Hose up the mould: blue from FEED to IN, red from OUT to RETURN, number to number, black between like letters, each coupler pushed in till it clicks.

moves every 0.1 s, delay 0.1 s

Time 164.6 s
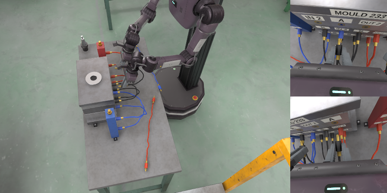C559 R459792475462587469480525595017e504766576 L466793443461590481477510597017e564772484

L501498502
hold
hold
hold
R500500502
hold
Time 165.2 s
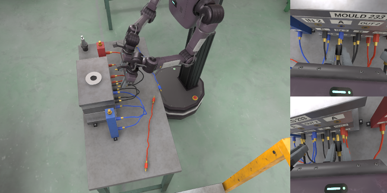C559 R459793475463587469480525595017e504766576 L466793443460590482479510597016e564772485

R500499502
hold
hold
hold
R495499500500499498500 L495498500500500498500
R489499499500499496500 L489498500500500497500
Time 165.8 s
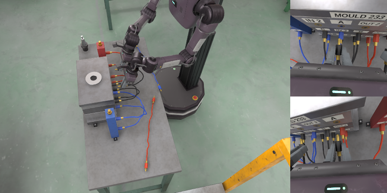C559 R459793475463587469480525595017e504766576 L466793443460590482479510597016e564772485

R486499498501499496500 L485498499500500497500
R485499498501499497500 L485498499501500497500
R486499498500499498500 L487497499
R489498498e492492492 L489498500
R489498499 L489499499499500500500
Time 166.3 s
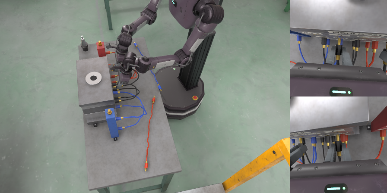C559 R451793473469590469479525594017e504764570 L458792441465592483479510597016e555768481

R486499499 L487499498e488491485
R482499497499501501500 L483498497500500502500
R478499496499501503500 L478499496500500503500
R475499496 L475499496499500504500
R473499494498501503500 L472499494499500506500
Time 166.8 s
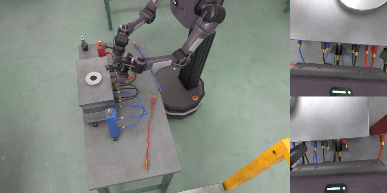C559 R447793473469590470479524595017e501761567 L454792441467593483480511597016e550764476

R477499495 L472499494
R479499495 L472499494
R491506498500500499500 L491506498500500499500 B500500500
hold
hold
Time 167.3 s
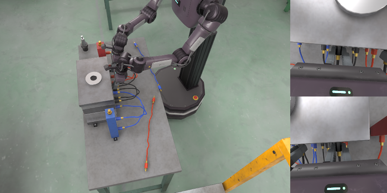C559 R446793473471591471480524595017e500760565 L453792441468593483480511597016e549763474

hold
hold
R499507500499501501500 L498506500501500503500
R507507501498501502500 L506506502501500504500
R508506502 L508506502501500502500
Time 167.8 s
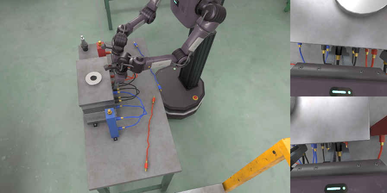C559 R446793473469590470480524595017e501761566 L453792441466593483480511597016e551764475

R508506502 L507505503
hold
R507506502
hold
hold
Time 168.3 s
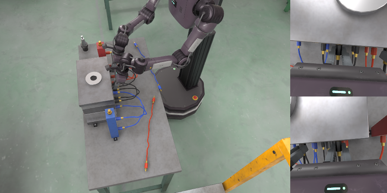C559 R446793473467589469480526595017e501763569 L453792441464592483479510597016e553766477

R508506502501499498522 L507505502501500499522
L508505502
hold
hold
hold
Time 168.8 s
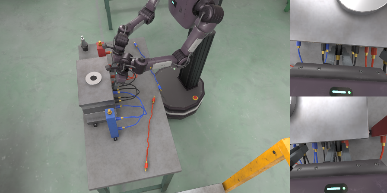C559 R446793473468589468480526594017e502763569 L453792441463592483479510597017e554766477

hold
R500500502500501500500 L500499501500500500500
R502494505499502503500 L503493503499500503500
R506486511499503506500 L510486504498498507500
R512482523500507507500 L520482503498493508500
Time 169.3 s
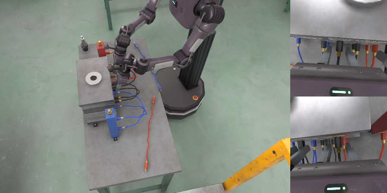C559 R449793473467589469480525595039e502764570 L456793441463591483479509597038e555767478

R514483535500512506500 L529482500498486507500
R514488548500516503500 L536487497499478504500
R514492557501519500500 L541494494499472501500
R514497561502521498500 L544500494500469500500
R515501563503522497500 L546506496501469501500
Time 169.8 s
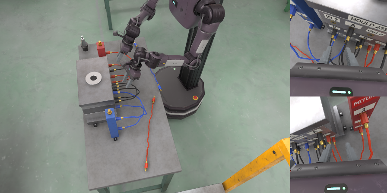C559 R455786494453586479502524597039e503769587 L472785440462587467448509585038e572773478

R516509564504522497500e512506536 L545514503501470501500
R516518563504522496500 L543521510502471500500
R516526561504522496500 L540527516502471500500
R517533558504522495500 L537532522503472500500
R517538555505521495500 L535536526503474501500
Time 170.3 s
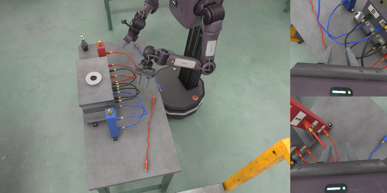C559 R464792528455589504542517589039e509771609 L496795444484587454410507543038e592770467

R518539553505520495500 L534538529503475502500
R520540551504520495500 L533538531503475502500e513497499
R521541550504520496500 L534538533503475502500e510499502
R521540548505520497500 L533536532502476502500e509498501
R521536544504518497500 L532533530501478503500e508498501
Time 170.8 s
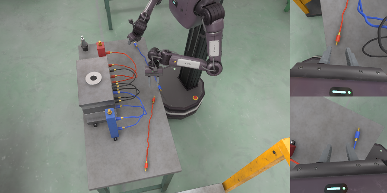C559 R472812554468592524571507570039e518768629 L513813458502589455400503500038e601767464

R517528535503514498500 L526526524501483502500
R513519525502510499500 L519518517501488501500
R507509512501505499500 L509509509500494501500
R503503503 L503502503
hold
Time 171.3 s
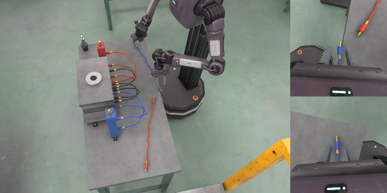C559 R481828574480591537588500548039e525764637 L527828471513590459405499468038e604766464

hold
hold
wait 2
R501499499
hold
hold
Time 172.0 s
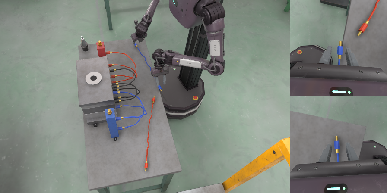C559 R481828574480591537588500548039e525764637 L527828471513590459405499468038e604766464

hold
R498505500500501500500 L497506501501498500500
R495512500 L495512502501497500500
R495515500 L496515502501498500500
R498516500 L498516501
R501514501500501501500 L500514501
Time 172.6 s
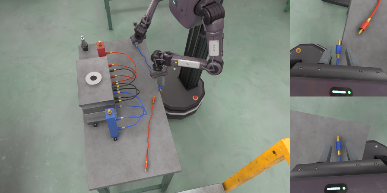C559 R479833574480591537588500547039e524765635 L525833472515591461406500465038e602768466

R501511500 L501511500
R501506500500500500500 L501506500
hold
hold
R500499501500500500462 L501499500500500500462
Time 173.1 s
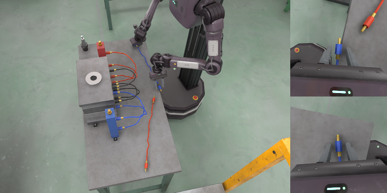C559 R479838574480591537588500547039e523766634 L525838472515591461406500465038e601768466

hold
hold
hold
hold
hold
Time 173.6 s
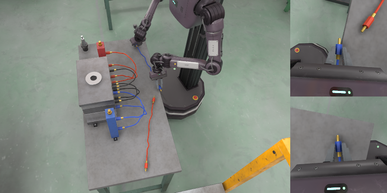C559 R479838574480591538588500547017e524766634 L525838472515591461406500465017e601768466

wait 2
R500491498500499501500 L500491499499501501500
R498480496499497501500 L499482497498502502500
R492469488499491502500 L496474492497506504500
R487461478498484504500 L493469486495511507500
R483457467497478507500 L489467482493515510500
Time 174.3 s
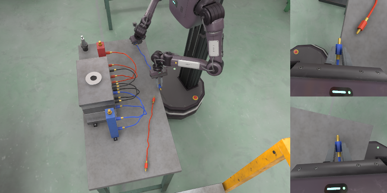C559 R477830571476591535585502553016e522765635 L524831470510590458405496469016e602766462

R482457460496475508500 L486468482493518512500
R482458454495474508500e479500488 L483468485494518513500
R484459450494474508500 L482468488496518513500
R487460449493475508500 L482468490497517512500
R489461448493476508500 L482469492498517511500
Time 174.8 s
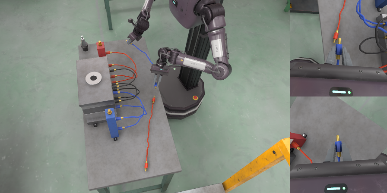C559 R468806548452587511551517584016e509764631 L516813461475583450404473503016e604748441

R491463449492477508500 L483469494499516511500
R492465452492479507500 L485471495500515510500
R495472462493483505500 L488476496501512508500
R497480474494489504500 L492484498501509505500e507481494
R499490488497494502500 L496491499500504503500
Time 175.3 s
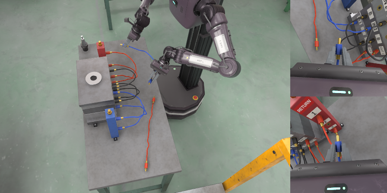C559 R463787521444579478510534594016e502765620 L507797457447574460415456530016e606728429

L499496501500501501500
R501500501
L501500501
hold
hold
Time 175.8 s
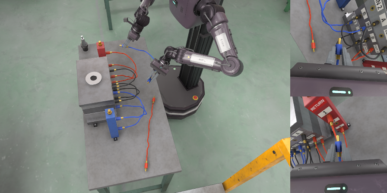C559 R463785518444578473505536593016e502765619 L506795456443573462418454533016e607725428

R500500502
L501500502
hold
hold
L500500501
hold
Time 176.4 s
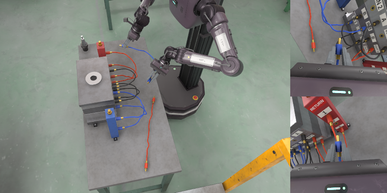C559 R463785518444578473505536593016e502765619 L506795456443573462418454533016e607725428

B500502499
B500507497
B499514493
L502500500 B499522489
B499529485
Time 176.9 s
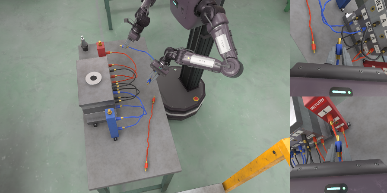C559 R464785517443578473506536593016e504765617 L506795454443573463418454534016e607725426

B498535482
B498541480
B498547477
B498551474
B498555472
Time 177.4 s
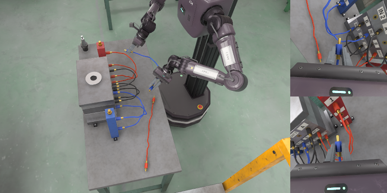C559 R472785505441578478513536592016e519765604 L509795440440573467421454541016e607725406

B499558471
B499561470
B498562469
B498563468
B498563469
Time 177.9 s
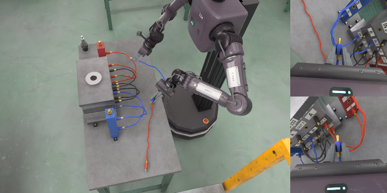C559 R482785488439578485524536590016e540765581 L511795419437573475426454549016e605725374

B498562469
B498559470
B499556471
B499553474
B498548476
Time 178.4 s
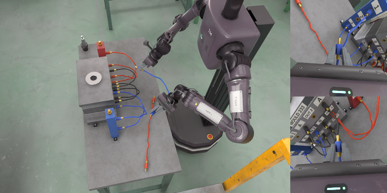C559 R490785469438578492534536587016e558765555 L511795397434573482433453558016e598725342

B498543478
B499538481
B499531484
B499524488
B499517491
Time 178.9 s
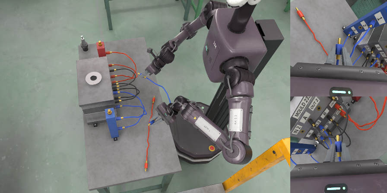C559 R494785457437578497541536584016e569765537 L509796384433573487437453562016e592725320

B499510495
hold
hold
hold
hold
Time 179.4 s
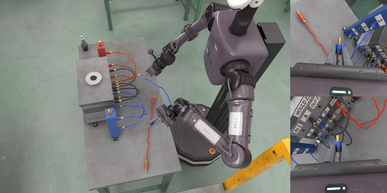C559 R495785456437578498542536583016e572765532 L509795382433573488438454563016e590725316

hold
hold
hold
hold
R494502491498494501500 L493503501502505501500
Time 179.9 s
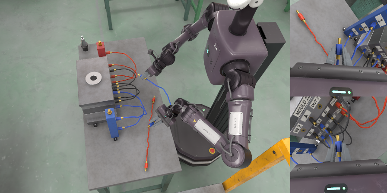C559 R495785455437578498542536583016e571765532 L509795382433573488438454563016e590725316

R485505479496488501500 L484508501505510502500
R478506469495483500500 L475511500508515503500
R473506464495479499500 L469512500510519503500
R472505467496477498500e501516442 L468511499511521502500
R474503472497477497500 L469508498512522501500
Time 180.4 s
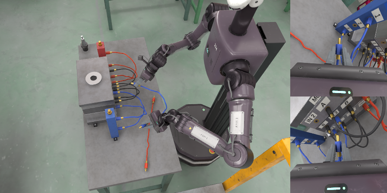C559 R484788441442578474517542589016e574772518 L496801382430570515457443570016e591722315

R477501477498477496500 L472505498511522500500
R482500481499477495500 L475503499510520500500
R487500486500481495500 L479503505509516500500
R491501490500487496500 L483504511506512499500
R493503495500493498500 L486506519503506500500
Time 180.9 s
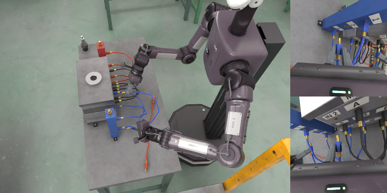C559 R472790429464581453484544588016e564770489 L482805381442564551483429569016e585726317

R494505499 L488507524501502500500
R495505501 L492507522
R497503501 L494505516e487508508
R499501501 L497502508
R500500501
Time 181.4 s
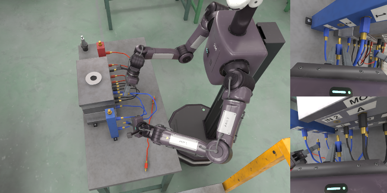C559 R469793428467581452481544588016e559768488 L476809391445563554485428568016e577733322

hold
L501499501
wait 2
L501498501
R501498501 L501498502
hold
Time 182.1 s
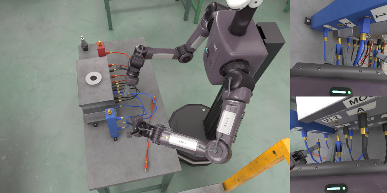C559 R469793428466581452481544588016e559768488 L476808391445563554485428568016e576733322

hold
hold
R495499500 L495498499
R489500499500499500500 L489499497
R486500498 L485499497
R484500498 L485499497
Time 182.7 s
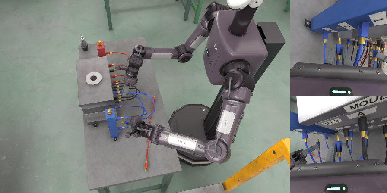C559 R467793427467581452481544588016e557767488 L473808390444563554485428568016e575734323

R486499498500500500500 L487498497
R489498499 L489499498
R490498498 L489499498
R488499498 L487498498500499501500
R483499498499501502500 L481499497499498502500
